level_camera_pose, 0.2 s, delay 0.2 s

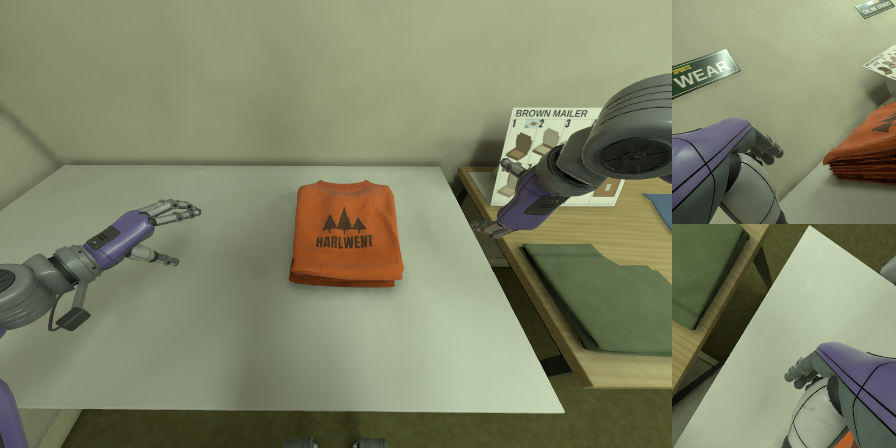R 306 283 320, 6 48 87, -4 87 -48, 96, tips 15 -13 123, 21 106 124, 4 106 125, -13 106 122. L -322 373 293, 33 77 55, -40 64 -66, 96, tips 15 12 123, 21 -106 124, 4 -106 125, -12 -107 121. Base. Head 0 49. Camera 1338, 0 75 66, 100 0 0
R577571330506548587496587452096t500500500i500500500m500500500r500500500 L419593323533577555460564434096t500500500i500500500m500500500r500500500 B500500500 E500500

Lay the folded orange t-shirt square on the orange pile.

R577569331506547588497588453096t500501500i500500501 L417593324534577554459564435096 E500499
